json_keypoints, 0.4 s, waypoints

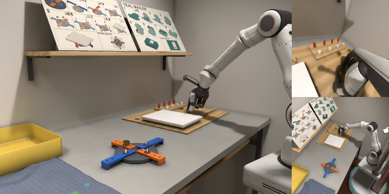R 728 -89 14, 20 22 -95, 72 -69 -1, 19, tips 24 38 155, 24 95 156, 9 62 106, -14 57 94, -30 55 85. Base. Camera -263 913 358, 81 -56 -18, -57 -82 0
{"arm": {"points": [704.1, -115.4, 128.5, 714.2, -75.2, 14.2, 742.6, -102.3, 13.9], "thumb": [24.1, 38.2, 154.5], "index": [24.2, 95.2, 156.5], "middle": [8.6, 62.3, 105.6], "ring": [-13.8, 57.0, 93.7], "little": [-30.3, 55.4, 84.8]}, "base": [0.0, 0.0, 0.000]}

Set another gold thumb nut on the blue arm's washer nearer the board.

{"arm": {"points": [703.6, -115.4, 120.8, 714.1, -75.2, 6.5, 742.3, -102.2, 6.3], "thumb": [24.2, 38.1, 154.6], "index": [24.1, 94.9, 156.4], "middle": [8.5, 61.5, 105.3], "little": [-29.5, 55.4, 84.7]}, "base": [0.0, 0.1, 0.000]}
